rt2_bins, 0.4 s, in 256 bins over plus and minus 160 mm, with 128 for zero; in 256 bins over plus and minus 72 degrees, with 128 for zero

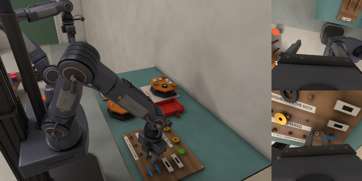R 372 -403 16, 0 0 -100, 36 -93 0, 26. L 203 381 276, 0 0 -100, 10 -100 0, 110. Base. Camera 107 -821 663, 35 77 -54, 91 -40 2

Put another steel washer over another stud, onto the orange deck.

0 127 128 125 128 128 128 230 128 128 128 128 128 128 0 128 128 128
